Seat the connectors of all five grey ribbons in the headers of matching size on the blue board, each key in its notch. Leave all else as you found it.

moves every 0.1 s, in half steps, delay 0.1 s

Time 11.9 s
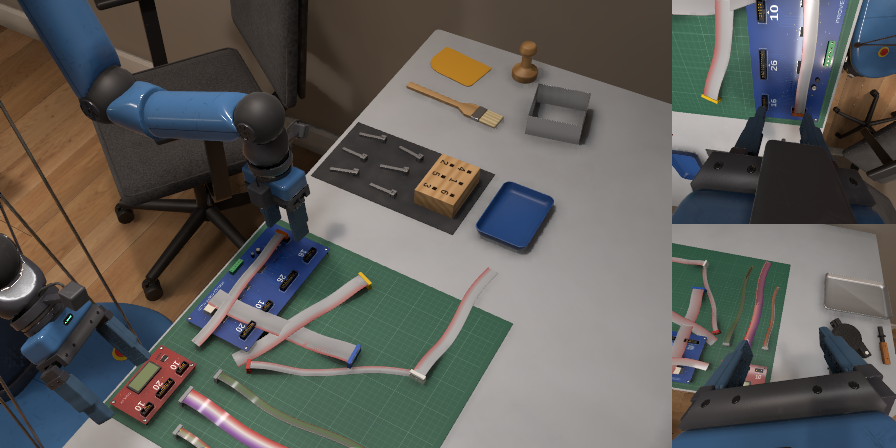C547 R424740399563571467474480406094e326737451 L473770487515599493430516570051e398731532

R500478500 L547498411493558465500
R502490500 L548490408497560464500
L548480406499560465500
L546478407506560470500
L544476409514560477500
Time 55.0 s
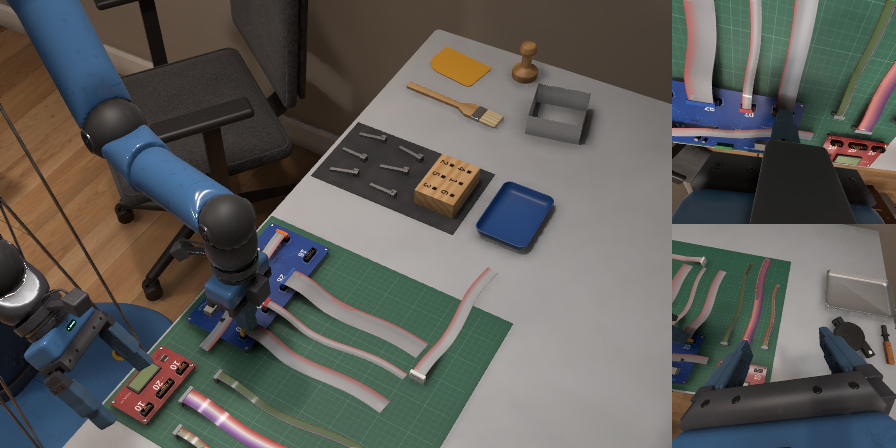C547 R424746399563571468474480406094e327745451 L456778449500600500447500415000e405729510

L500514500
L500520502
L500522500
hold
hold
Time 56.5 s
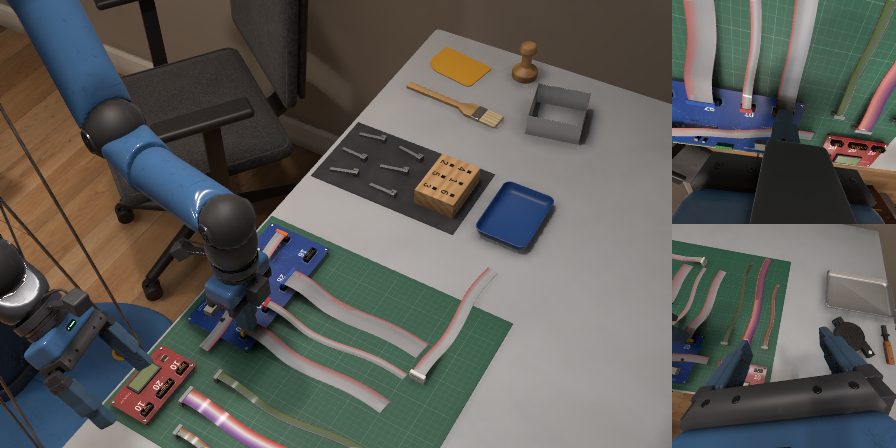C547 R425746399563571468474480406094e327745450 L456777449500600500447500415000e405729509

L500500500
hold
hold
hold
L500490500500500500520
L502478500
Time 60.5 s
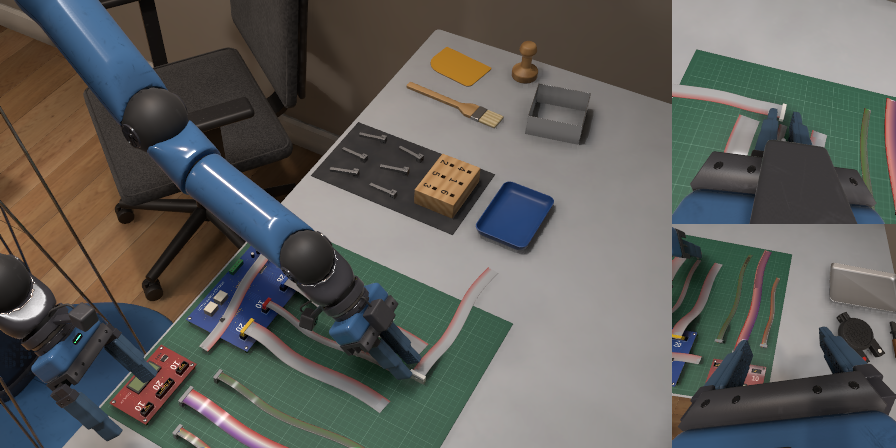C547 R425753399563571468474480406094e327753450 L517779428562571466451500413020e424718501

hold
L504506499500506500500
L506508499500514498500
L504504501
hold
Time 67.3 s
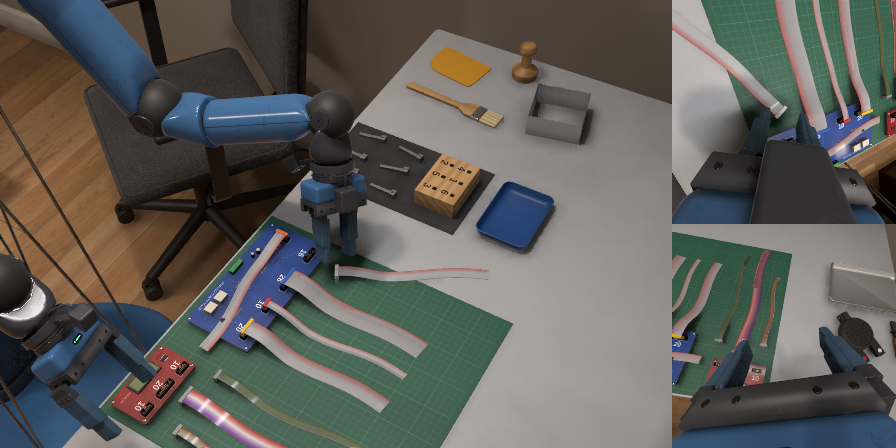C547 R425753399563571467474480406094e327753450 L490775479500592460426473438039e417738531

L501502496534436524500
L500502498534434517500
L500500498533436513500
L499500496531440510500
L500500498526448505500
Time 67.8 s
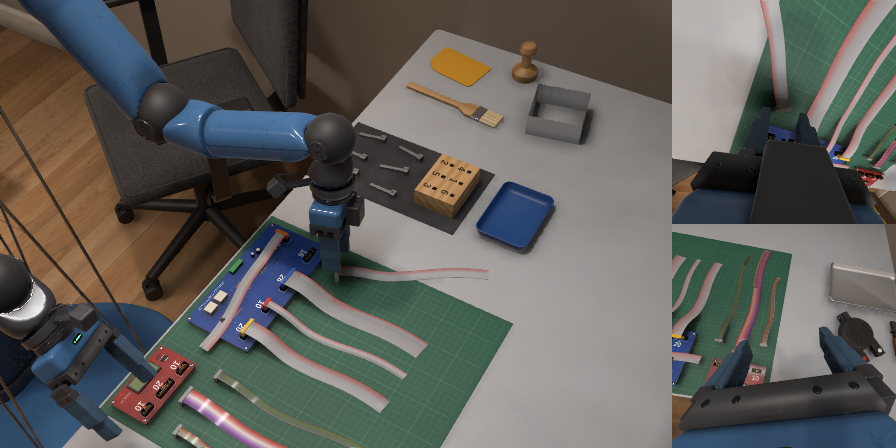C547 R425753399563571467474480406094e327753450 L490776478500600491481491402039e422732522

L500504498517464503500
L500506500510478500500
hold
L500500500502498500500
hold
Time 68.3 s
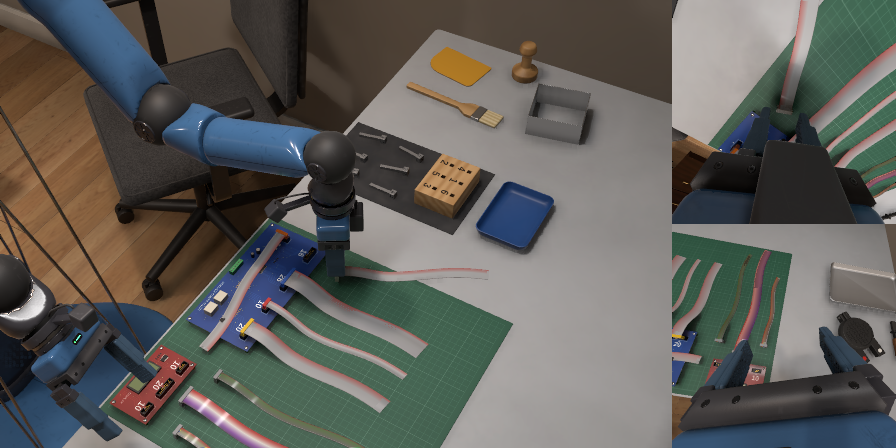C547 R425753399563571468474480406094e327753450 L490777478500600500500500400039e422731518

hold
L498512500
L498524498498502500500
L498526498
L500520500
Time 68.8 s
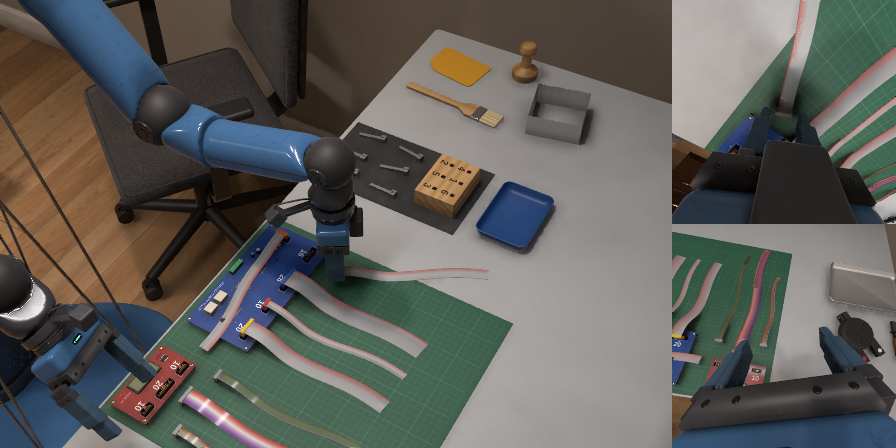C547 R425753399563571468474480406094e327753450 L490780478500600500499500400039e422731519

L500512500
L500506500
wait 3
L498498500500500500461
hold
L500500500
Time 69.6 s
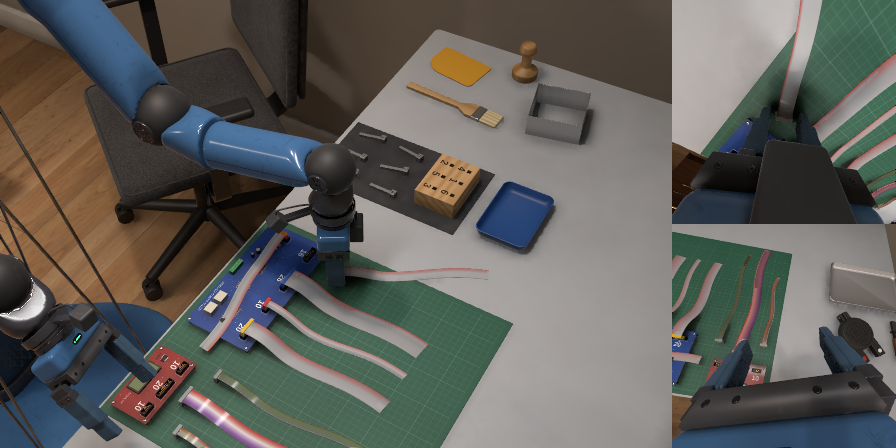C547 R425753399563571468474480406094e327753450 L490782478500600500499500400039e422731519

hold
hold
hold
L500494500
L500484500
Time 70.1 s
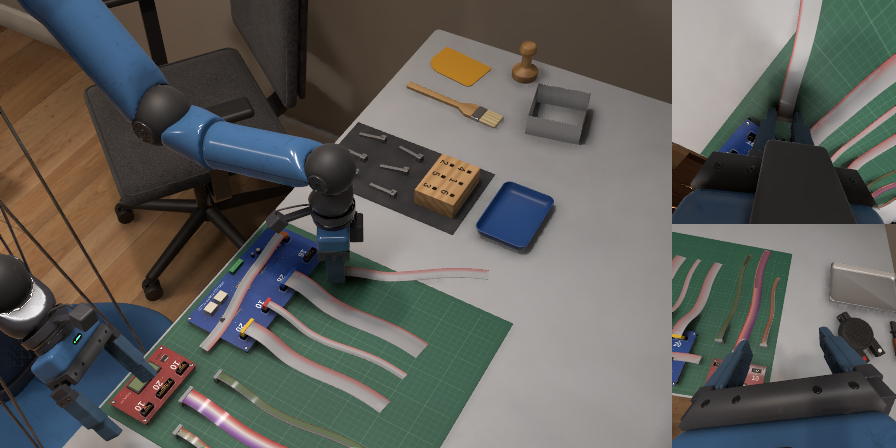C547 R425753399563571468474480406094e327753450 L490782478500600500499500400024e422731519

L496470503500504500500
L491456508500512500500
L482462514502524502500
L470482521503538504500
L465496526500548502500
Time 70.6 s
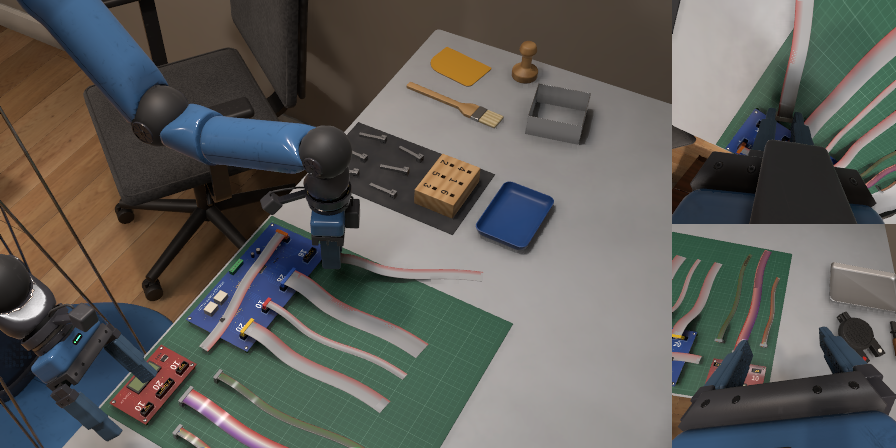C547 R425753399563571468474480406094e327753450 L487774480500600500485500401024e420733520

L463500528500552500500
L468502523500544498500
L479508517500530500500
L489510508500516502500
L496508503503506504500
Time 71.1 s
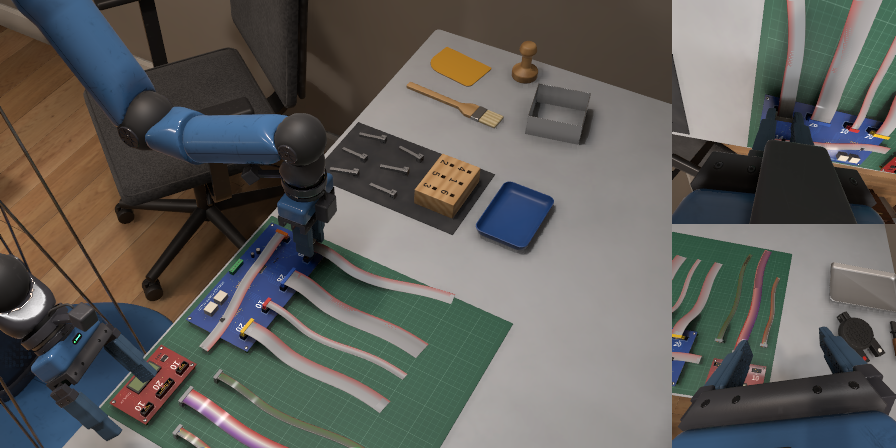C547 R424753399563571468474480406094e327753450 L479775486500600500449500414024e413739525

L498504500503500504500
hold
hold
hold
hold
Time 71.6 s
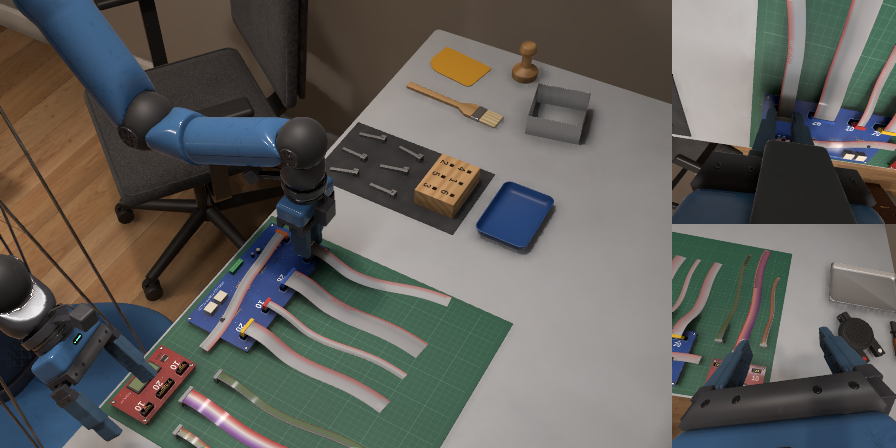C547 R425753399563571468474480406094e327753450 L479776486498600501449500414024e414739524

hold
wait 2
L500504502498500498500
L500508502497502496500
L500508502
L500508500
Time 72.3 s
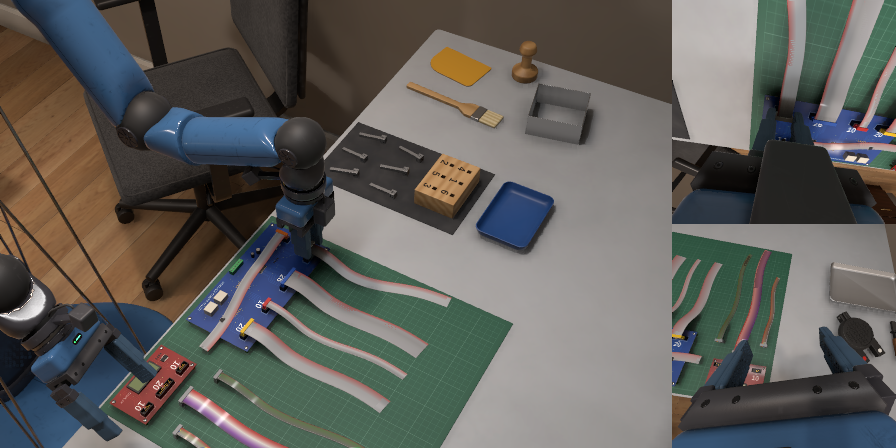C547 R425753399563571468474480406094e327753450 L479777486500600500448500415024e413739525

L500508500
L500508500
L500508500
L500510500
hold
hold
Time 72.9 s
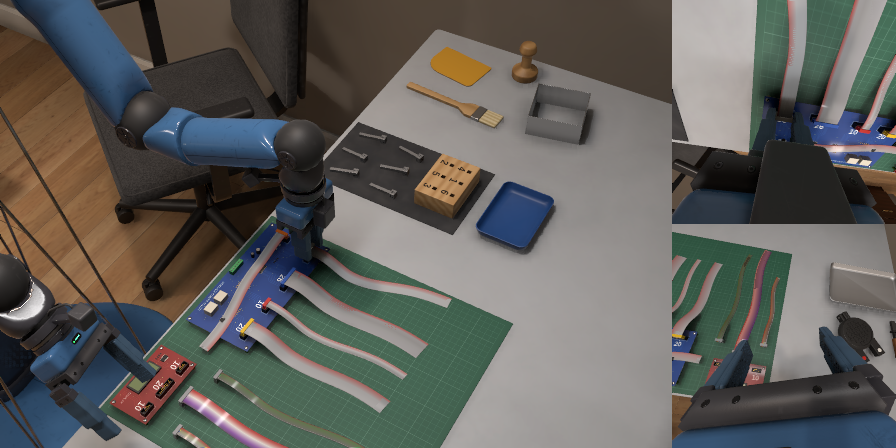C547 R424753399563571467474480406094e327753450 L479778487500600500448500415024e412739525

L500514500
L498518500
L498522500
L498524500
L498522500
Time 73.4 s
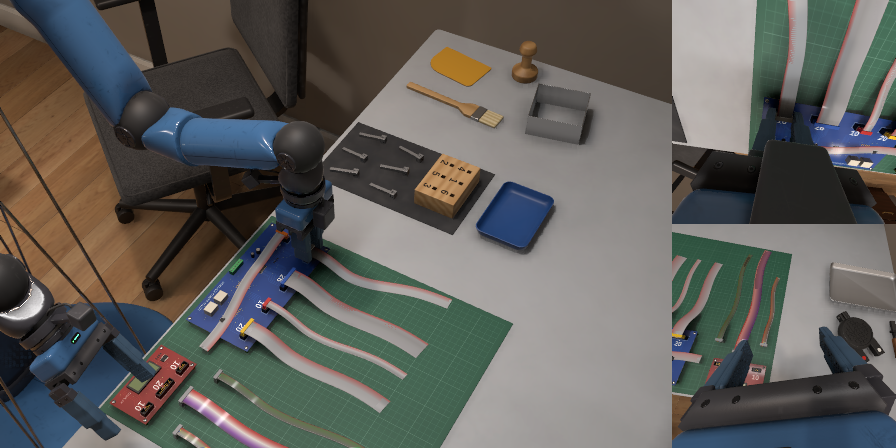C547 R424753399563571467474480406094e327753450 L479779487500600500448500415024e412740525

L498518500
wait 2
L498512500
L500504500
L500502500
L500498498
hold
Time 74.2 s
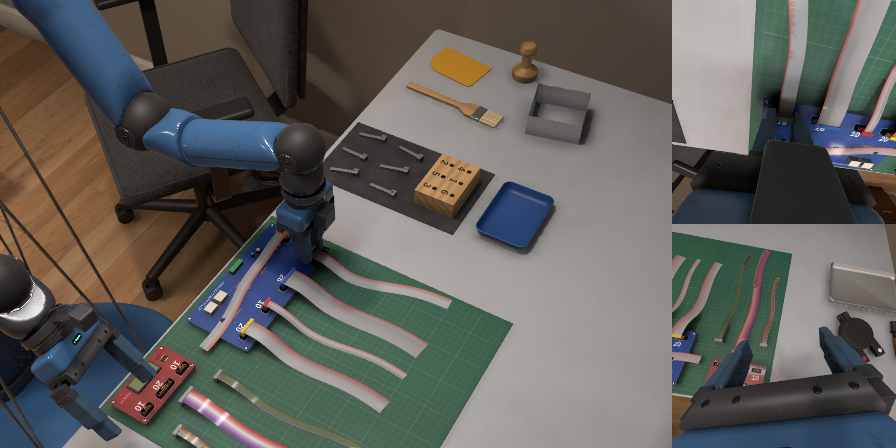C547 R425753399563571468474480406094e327753450 L479780487500600501448500415024e412740525

hold
L500500500500500500512
hold
hold
hold
hold
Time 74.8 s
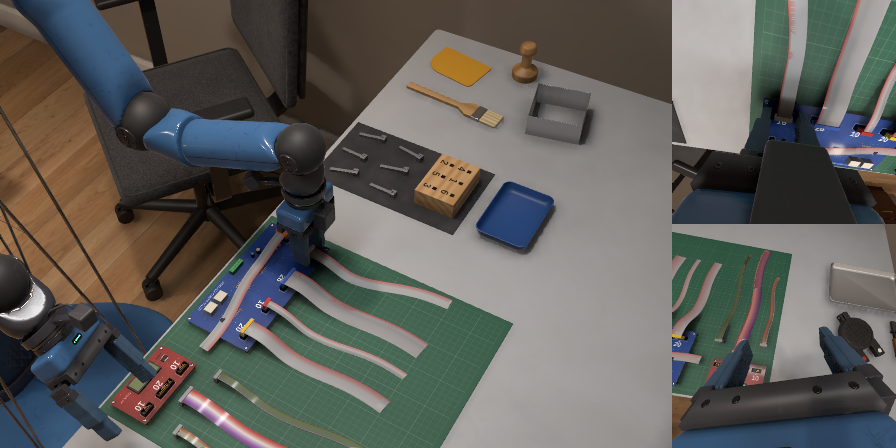C547 R425753399563571468474480406094e327753450 L479780486500600501448500415036e412740525

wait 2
L498486500500500500524
L500472500498500498500
L502458500494498489500
L505454503490498482500
L502464510492498481500
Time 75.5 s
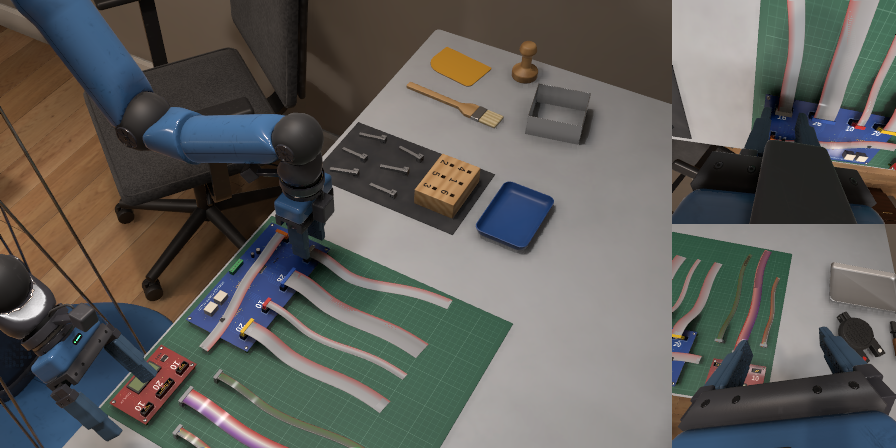C547 R425753399563571468474480406094e327753450 L479773487505600497449500414047e410741527

L503476514492498481500
L504482518489496476500
L506476519483494467500
L506464519480496463500
L506454519480496463500
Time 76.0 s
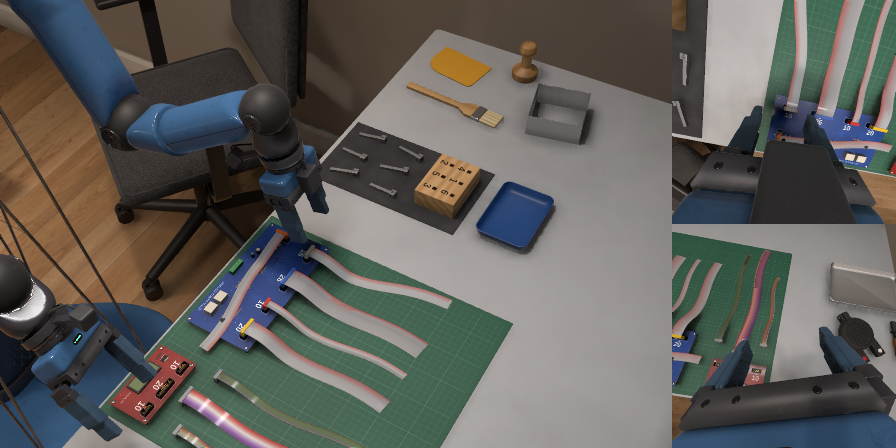C547 R425753399563571468474480406094e327753450 L481765491530594486452502412060e399747534

L506450519480496461500
L506452519482496463500
L506456517483496467500
L505462515484496471500
L502472512488498480500
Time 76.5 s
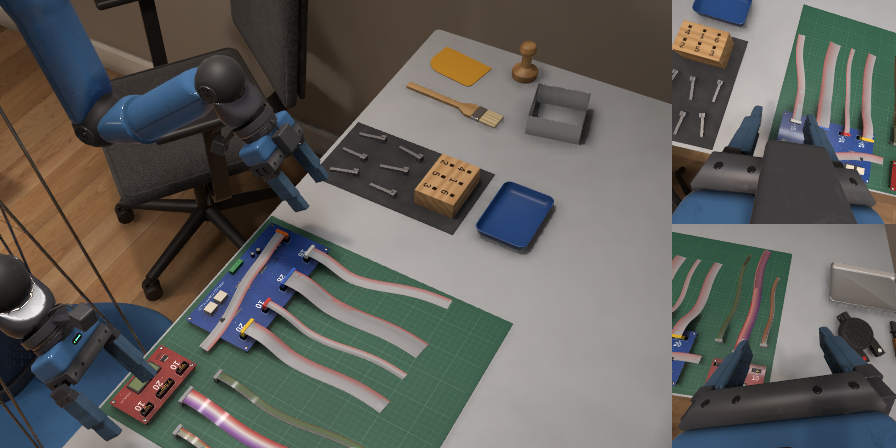C547 R425753399563571468474480406094e327753450 L482752496560575472456502410060e385752542

L501482506493500487500
L500492502
hold
hold
hold
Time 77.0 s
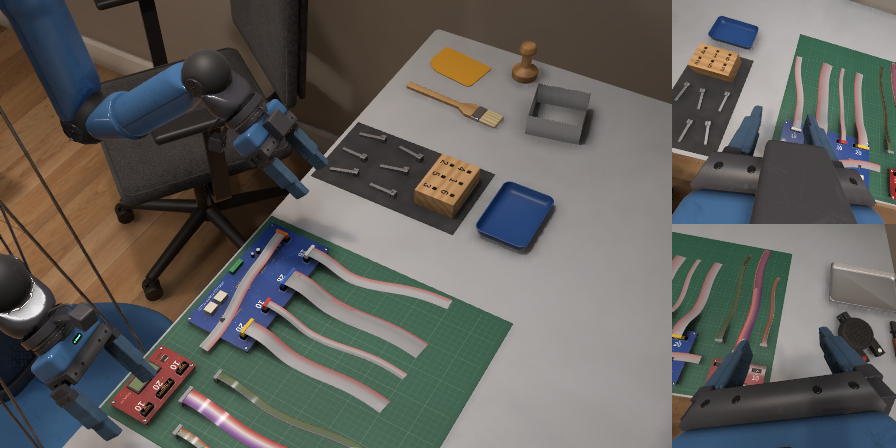C547 R425753399563571468474480406094e327753450 L482749497566568469456501410060e383752544

hold
hold
hold
hold
hold
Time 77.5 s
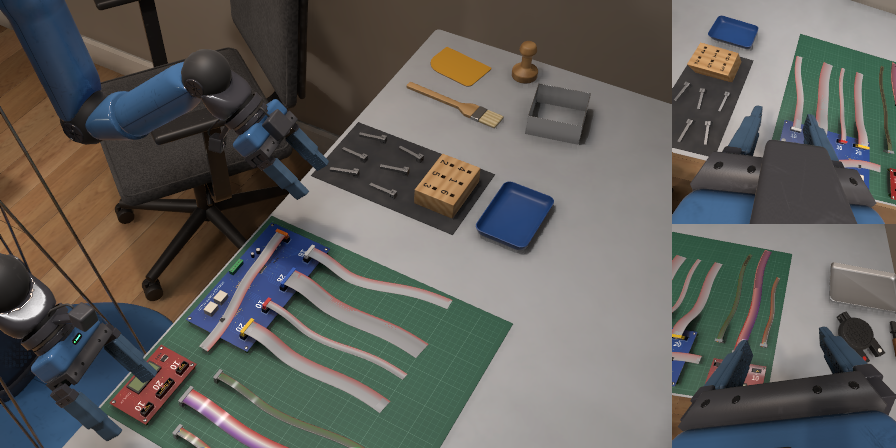C547 R425753399563571468474480406094e327753450 L482749497566568469456501410060e383752544

hold
hold
hold
hold
hold
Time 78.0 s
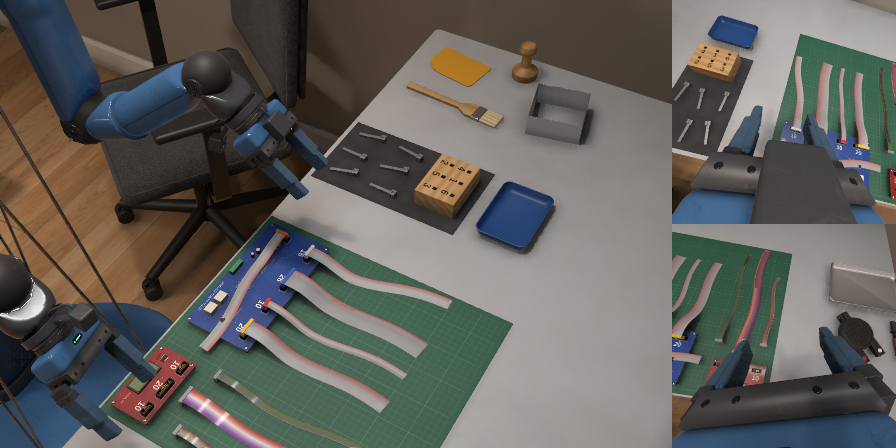C547 R425753399563571468474480406094e327753450 L482749497566568469456501410060e383752544

done
